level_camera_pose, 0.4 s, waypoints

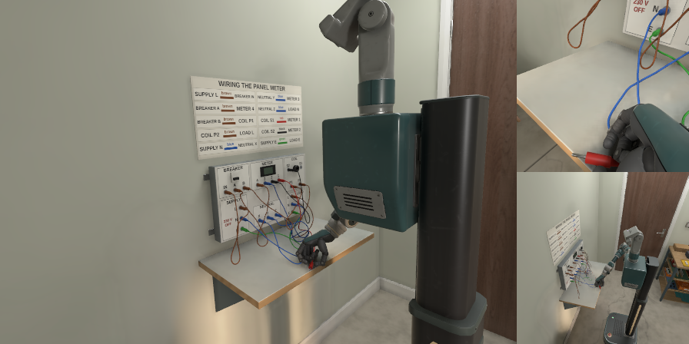R 153 472 855, -24 85 -46, -89 0 46, 11, tips 18 28 106, 18 66 108, 6 44 74, -10 40 66, -21 39 59. Base. Camera 474, -1 15 99, 100 6 0
R538618464476585454411500546011t500500500i500500500m500500500r500500500l500500500 B500500500

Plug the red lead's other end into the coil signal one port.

R538620464477586454411501545004t500505500i501494500
